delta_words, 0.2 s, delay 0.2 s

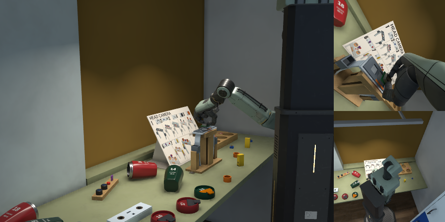R 200 326 1634, 20 86 46, -84 -9 54, 9, tips 22 36 129, 24 73 131, 8 54 76, -13 52 68. Base. Camera 1327, 0 16 99, 100 1 0

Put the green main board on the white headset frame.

R left 1 down 7 near 2 tipnear 1 close 9t499507497i501492496m500499501r500500500 B500500500
